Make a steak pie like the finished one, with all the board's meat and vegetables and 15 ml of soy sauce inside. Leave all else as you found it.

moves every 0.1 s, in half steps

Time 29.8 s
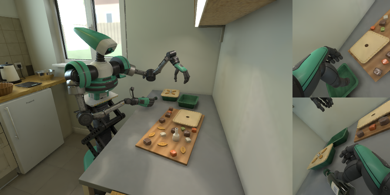C521 R509620551548522585587500451039t515522624i521583626m504568625r488569622l473577610e393627479 L567575532500600500424500565062t514492624i521415625m504415625r487414621l472412609e511579602

Rt500503500m500495500r500495500
Rt500503500m500495500r500495500l500497500
Rt500503500m500495500r500495500l500497500
Rt500504500m500495500r500495500l500497500
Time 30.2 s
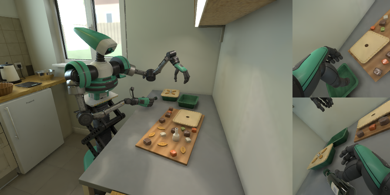C521 R509620551548522585587500451032t515525624i521583626m504562626r488563622l473573610e393627479 L567575532500600500424500565062t514492624i521415625m504415625r487414621l472412609e511579602

Rm500495500r500495500l500497500
Rt500504500m500495500r500495500l500496500
Rt499504500m500495500r500495500l500495500
Rm500494500r500495500l500495500
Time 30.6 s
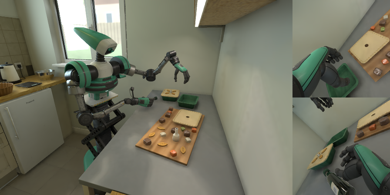C521 R509620551548522585587500451025t515530624i521583626m504556626r488557622l472568610e393627479 L567575532500600500424500565062t514492624i521415625m504415625r487414621l472412609e511579602

Rt500504500m500494500r500495500l500494500
Rt500504500r500494500l500494499
Rt500504500r500496500l500494499
Rt500504500l500494500
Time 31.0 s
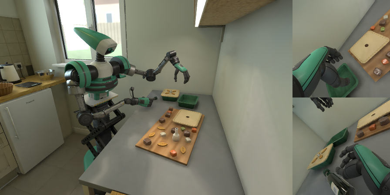C521 R509620551548522585587500451018t515534624i521583626m504551626r488551622l472561609e393627479 L567575532500600500424500565062t514492624i521415625m504415625r487414621l472412609e511579602

Rt500504500
Rt500504500l500495500
Rt500504500l500494500
Rt500504500
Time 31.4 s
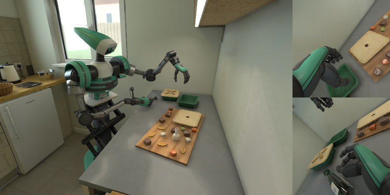C521 R509620551548522585587500451013t515539624i521583626m504551626r488551622l472554609e393627479 L567575532500600500424500565062t514492624i521415625m504415625r487414621l472412609e511579602

Rt500504500
Rr500502500l500501500
Rt501507498i500495500m500498499r500509500l500509500
Rt500502500i500498500m500500499r500499500l500503500
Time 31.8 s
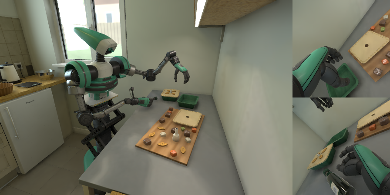C521 R509620551548522585587500451007t516543624i521581626m504550625r488556622l472557609e393627479 L567575532500600500424500565062t514492624i521415625m504415625r487414621l472412609e511579602

Ri500495500r500497500l501498500
Ri500495500
hold
Ri500494500m500499500
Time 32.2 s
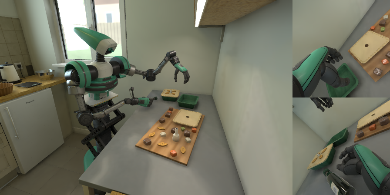C521 R509620551548522585587500451005t516543624i521575626m504551625r488551622l473553609e393627479 L567575532500600500424500565062t514492624i521415625m504415625r487414621l472412609e511579602

Ri500494500
Ri500494500
Ri500494500
Ri500494500
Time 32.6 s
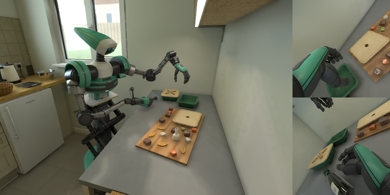C521 R509620551548522585587500451002t516543625i521568626m504551625r488550622l473553609e393627479 L567575532500600500424500565062t514492624i521415625m504415625r487414621l472412609e511579602

Ri500494500
Ri500494500
Ri500494500
Ri500494500
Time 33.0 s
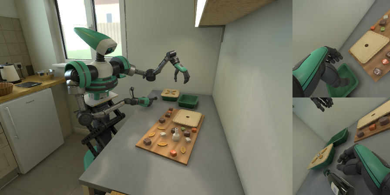C521 R509620551548522585587500451000t515543625i521561626m504551625r488550622l473553609e393627479 L567575532500600500424500565062t514492624i521415625m504415625r487414621l472412609e511579602

Ri500494500
Ri500493500e505498491
Ri500493500e514490473
Rt500505498i500496498m500499499e524484456
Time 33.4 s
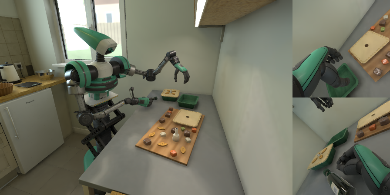C521 R509620551548522585587500451000t515542625i521554627m504551625r488550622l473553609e394626477 L567575532500600500424500565062t514492624i521415625m504415625r487414621l472412609e511579602

R499502497t501517494i499491496m500496498e532478449
Rt502518493i499491496m500495498e535476448
Rt501511496i500494498m500497499e539470450
Rt500502499i500497499m500499500e541466451
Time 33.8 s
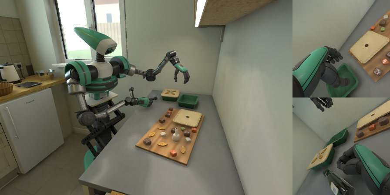C521 R508620551548522585587500451000t515546624i521555626m504550625r488550622l473553609e401621466 L567575532500600500424500565062t514492624i521415625m504415625r487414621l472412609e511579602

Rt500501499i500498499e544462453
R501500498t500501499e538466461
Rt500503499e522480480
R500500500500500500500
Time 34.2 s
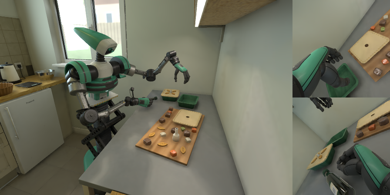C521 R509620551548522585587500451000t515544624i521555626m504550625r488550622l473553609e409615458 L567575531500600500424500565062t514492624i521415625m504415625r487414621l472412609e511579602

hold
hold
R500494500i500497499 L499500497
R500474500t500502499i500498499m500500499r500501500l500501500 L497500487500508500500
